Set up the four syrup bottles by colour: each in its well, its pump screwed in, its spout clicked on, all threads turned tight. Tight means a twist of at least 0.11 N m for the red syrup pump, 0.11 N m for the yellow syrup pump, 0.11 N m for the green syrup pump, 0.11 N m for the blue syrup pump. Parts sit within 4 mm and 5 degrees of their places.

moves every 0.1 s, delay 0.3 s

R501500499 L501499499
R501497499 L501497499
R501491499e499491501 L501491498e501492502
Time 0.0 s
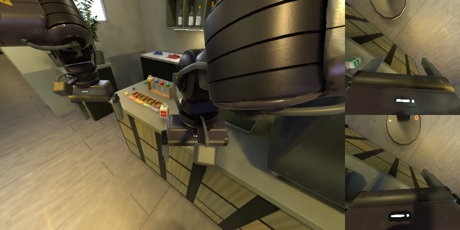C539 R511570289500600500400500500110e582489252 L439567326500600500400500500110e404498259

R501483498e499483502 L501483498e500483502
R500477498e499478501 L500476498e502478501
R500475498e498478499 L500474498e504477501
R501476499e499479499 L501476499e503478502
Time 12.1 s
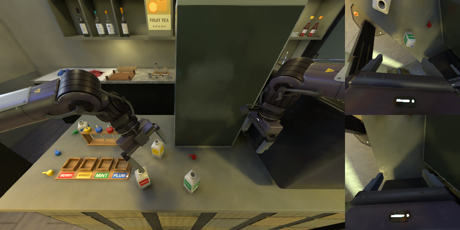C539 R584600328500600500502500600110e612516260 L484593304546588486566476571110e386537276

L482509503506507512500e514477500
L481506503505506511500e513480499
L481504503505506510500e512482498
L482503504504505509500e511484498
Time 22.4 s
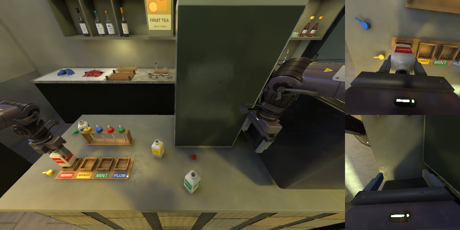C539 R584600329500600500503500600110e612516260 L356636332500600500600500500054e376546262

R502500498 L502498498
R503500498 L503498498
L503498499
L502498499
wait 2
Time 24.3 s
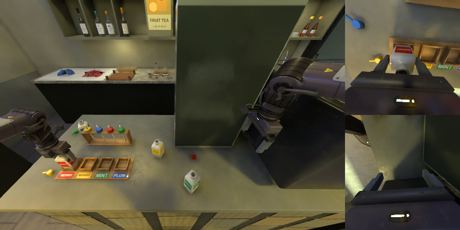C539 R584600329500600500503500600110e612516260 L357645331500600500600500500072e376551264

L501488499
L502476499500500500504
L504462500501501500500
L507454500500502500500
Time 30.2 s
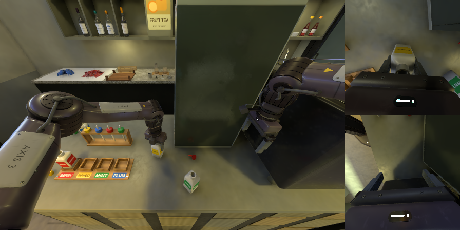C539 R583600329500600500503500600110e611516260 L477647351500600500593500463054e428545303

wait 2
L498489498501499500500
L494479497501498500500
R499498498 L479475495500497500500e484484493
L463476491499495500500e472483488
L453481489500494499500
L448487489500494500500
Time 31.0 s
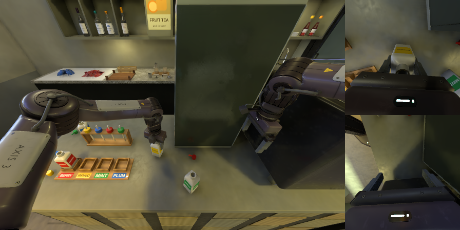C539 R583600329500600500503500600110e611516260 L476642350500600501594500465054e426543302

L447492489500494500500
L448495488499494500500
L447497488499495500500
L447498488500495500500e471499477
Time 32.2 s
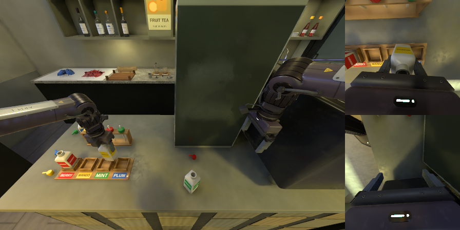C539 R584600329500600500503500600110e612516260 L411633338501600500599499489054e383539272

L461503491500496500500
L472505493500497501500
L486504496500498501500
L497501498
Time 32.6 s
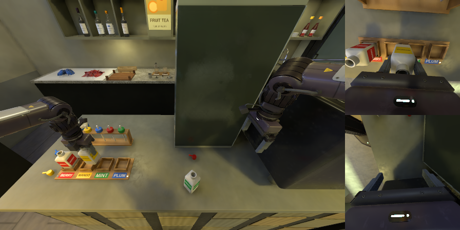C539 R584600329500600500503500600110e612516260 L388634333501600500600499497054e377542263

L501499499
hold
hold
hold
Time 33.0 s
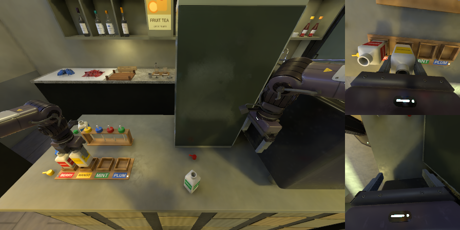C539 R584600329500600500503500600110e612516260 L380636331500600500600500500054e376544261

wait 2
R502500499 L503498499
R503500499
hold
L501499499
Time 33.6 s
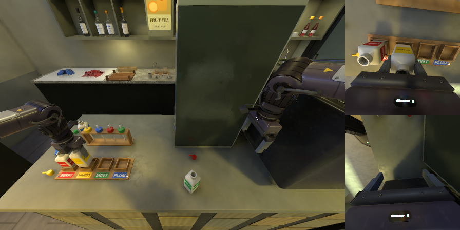C539 R584600329500600500503500600110e612516260 L380636331500600500600500500054e375544261

hold
hold
L500504499
L500511499
L501515498e501511506
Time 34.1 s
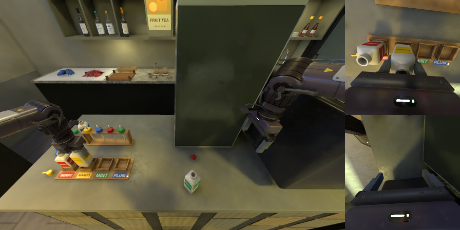C539 R584600329500600500503500600110e612516260 L381636332500600500600500500054e375544261

L501516498
L500513498
L500509499501500500518
L500504499
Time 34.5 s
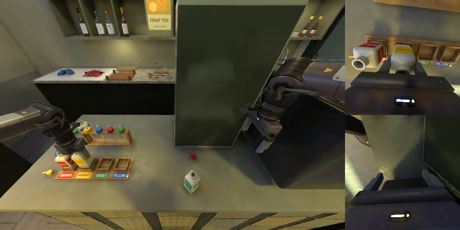C539 R584600329500600500503500600110e612516260 L381640332500600500600500500054e375546262

hold
hold
hold
hold
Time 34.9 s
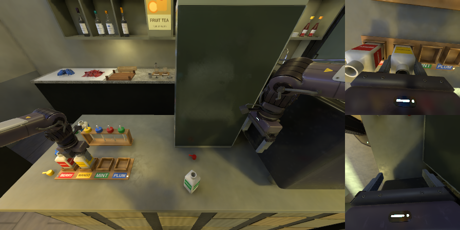C539 R584600329500600500503500600110e612516260 L381645332501600501600499500054e375548262

hold
hold
L501488498
L501476499500500500504
L502462499500498500500
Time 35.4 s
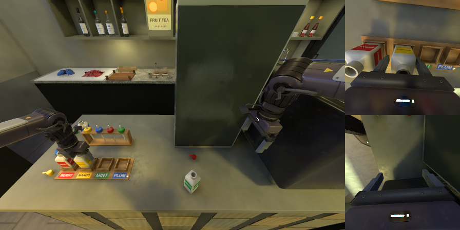C539 R584600329500600500503500600110e612516260 L381645332500600501600500500072e375548262

L506453498500496500500
L518453496500494500500
L532460493499492500500e505480502
L543475491499492500500e506482505
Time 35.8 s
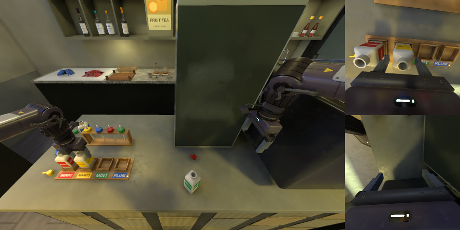C539 R584600329500600500503500600110e612516260 L381635332500600501600500501074e375546260

L551489490500493500500e506489508
L554497489500493500500
L554499489499493500500
L555500489499494500500
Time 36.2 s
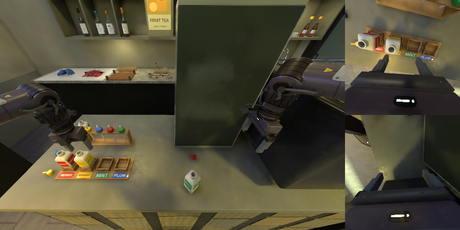C539 R584600329500600500503500600110e612516261 L393619330500600501599500512076e375540258

L555500490500494499500e516484520
L554499489500493499500e519482521
L554498489500493500500e520487524
L554499489500493499500e524490527
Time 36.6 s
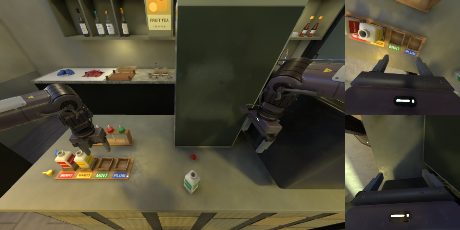C539 R584600329500600500503500600110e612516261 L417618325499600500598501521076e378537264

L554500490500493499500
L554500490500494499500e531487527
L554500489500494500500e536484526
L553499489500493500500e538489526
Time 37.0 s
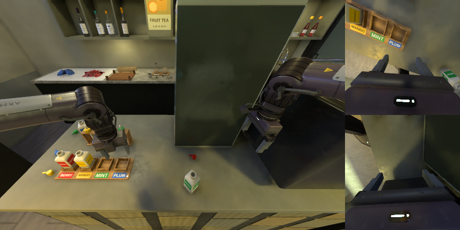C539 R584600329500600500503500600110e611516260 L441618321499600500595500532076e387530274

L553499489500493499500e538495525
L553499490500493499500e540498524
L553499490500493500500e544500522
L553499489500494500500e545501519
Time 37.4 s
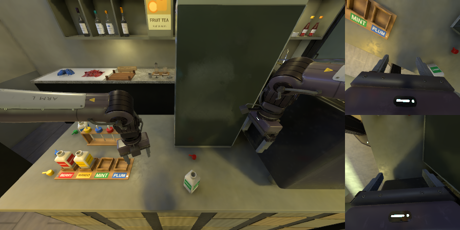C539 R584600329500600500503500600110e611516260 L465618316499600500591501541076e402525285

L553499489500494499500e546502516
L552499490500493499500e547503513
L551501489500493499500e548505509
L550507490501493500500
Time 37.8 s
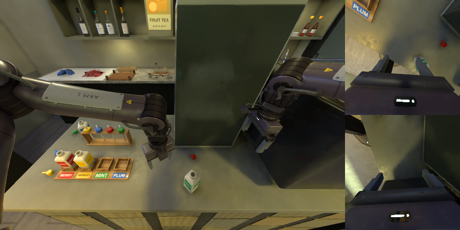C539 R584600329500600500503500600110e611516260 L489618312499600500587501550076e421524295

L546513491501493500500
L530518493500494499500
L514520496500496499500
L503514498500498499500
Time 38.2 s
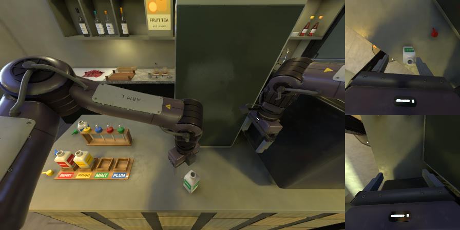C539 R584600329500600500503500600110e611516260 L512619308499600500581501559076e443526299

L499506499
R498499498 L498502499
hold
hold
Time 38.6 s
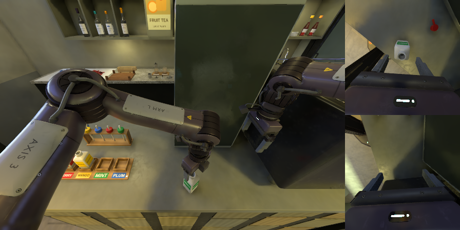C539 R584600329500600500503500600110e610516260 L521627306500600500577500564076e451532301

hold
hold
hold
R497499499 L497499499
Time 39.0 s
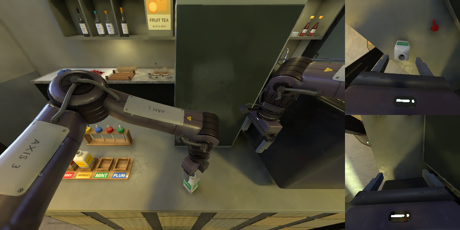C539 R584600329500600500503500600110e611516260 L522628306500600500577500564076e452532301

R497499499 L496499499
hold
R498499498
hold
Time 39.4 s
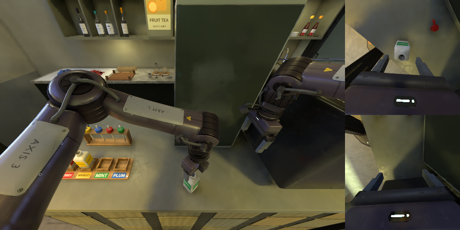C539 R583600329500600500503500600110e611516260 L521628306500600500577500564076e451532301

hold
L499507498
L499515498
L500524498
R499499499 L500529497
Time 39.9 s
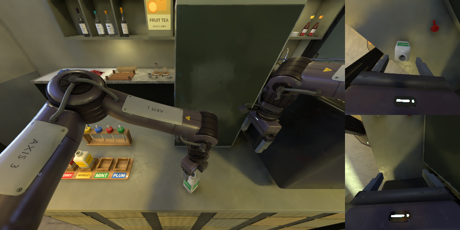C539 R583600329500600500503500600110e611516261 L521628306500600500577500564076e451532301

L500528498501499500500e510514502
L499524499
L498517498500500500500
L499510498
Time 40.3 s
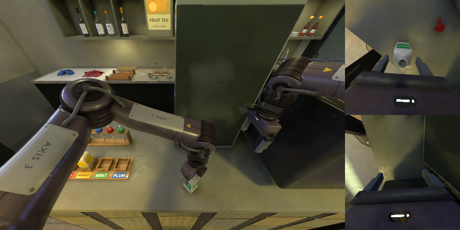C539 R583600329500600500503500600110e611516261 L521638306500600500577500564076e453538302

L499504499
L499501499
hold
L499499499500500500473
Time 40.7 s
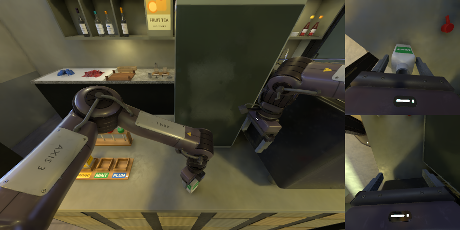C539 R583600329500600500503500600110e611516260 L521646305500600500576500564076e455542303

hold
hold
hold
hold
hold
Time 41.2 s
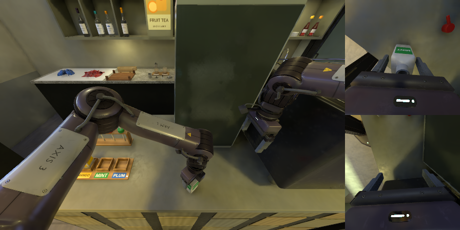C539 R583600329500600500503500600110e611516261 L521646306500600500576500565076e455542303

hold
L499499499500500500494
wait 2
L498490499501501499500
L494480499501502499500
L479476503500505500500
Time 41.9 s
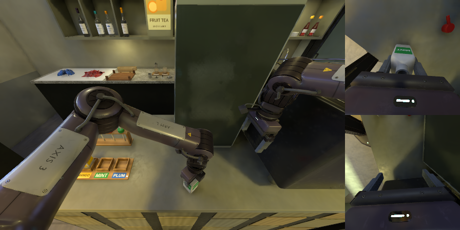C539 R583600329500600500503500600110e611516260 L521646306499600500576501565054e456542303

L464477507499508500500
L454482509500509500500
L449488509500509500500e458484494
L448492510500509500500
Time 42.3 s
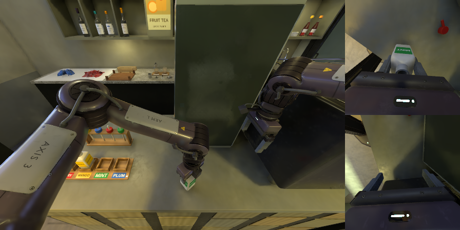C539 R583600329500600500503500600110e610516261 L515638307500600500580500560054e450537303

L449494510500509500500
L449496510500508501500
L448496510500508501500
L448497510500508500500e463495482
